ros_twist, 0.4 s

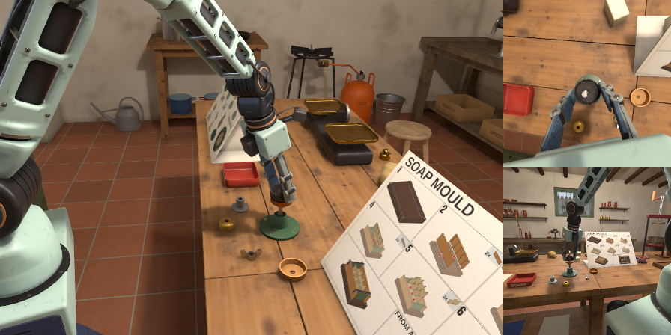R 552 106 118, 33 4 -94, 11 -99 0, 55. Camera 180 -560 577, 36 80 -47, 92 -39 3

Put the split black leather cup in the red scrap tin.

twist: {linear: {x: -0.002, y: 0.002, z: 0.127}, angular: {x: 0.00, y: 0.00, z: 0.00}}
gripper: {position: 0.045}
